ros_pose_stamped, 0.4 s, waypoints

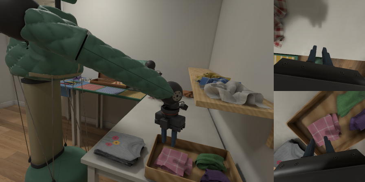R 913 -299 872, 9 5 -99, 91 -40 7, 31. L 680 355 917, 17 -14 -98, -2 -99 14, 20. Base. Camera 931 -849 1213, -29 92 -25, 94 32 8
right_pose: {position: {x: 0.9129, y: -0.2994, z: 0.8717}, orientation: {x: 0.835, y: 0.548, z: 0.051, w: 0.006}}
right_gripper: {position: 0.0310}
left_pose: {position: {x: 0.6798, y: 0.3547, z: 0.9170}, orientation: {x: 0.994, y: -0.005, z: 0.086, w: 0.070}}
left_gripper: {position: 0.0199}
base: {forward: 0.0000, left: 0.0000, turn_left: 0.000}

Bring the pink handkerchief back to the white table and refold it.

right_pose: {position: {x: 0.8998, y: -0.2969, z: 0.8616}, orientation: {x: 0.741, y: 0.671, z: -0.002, w: 0.000}}
right_gripper: {position: 0.0340}
left_pose: {position: {x: 0.6797, y: 0.3547, z: 0.9171}, orientation: {x: 0.994, y: -0.005, z: 0.086, w: 0.070}}
